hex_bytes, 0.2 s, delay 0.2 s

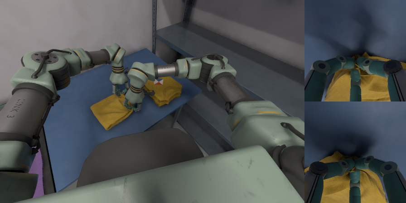R -110 530 332, -25 97 -7, -24 -13 -96, 2, tips 0 -10 143, 9 2 142, -8 4 142. L -197 531 434, -12 96 -24, 99 14 7, 3, tips 0 11 143, 7 -3 142, -8 -4 142. Base. Head -12 54. Camera 551, 0 82 58, 100 0 0

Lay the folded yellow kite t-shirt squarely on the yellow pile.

7D282579881F81E7EDE6D8008008008008008008008008007E17D67A77E983F812EB2800800800800800800800800800800800800800800
